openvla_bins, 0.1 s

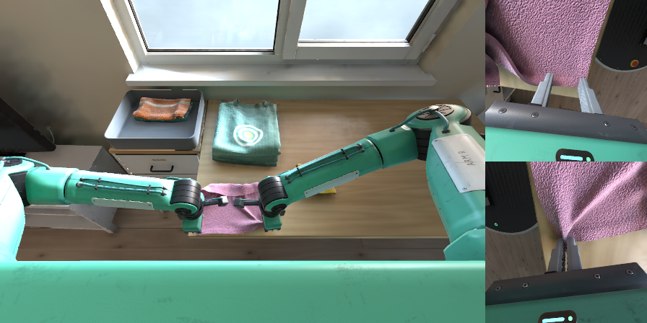R 81 204 697, 0 58 81, -14 -80 58, 4. L -145 208 692, 0 57 82, 0 82 -57, 40. Base. Head 0 54. Camera 1456, 0 -58 -81

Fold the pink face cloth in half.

128 128 128 128 128 128 0 128 130 130 128 128 128 94 128 128 128 128 128
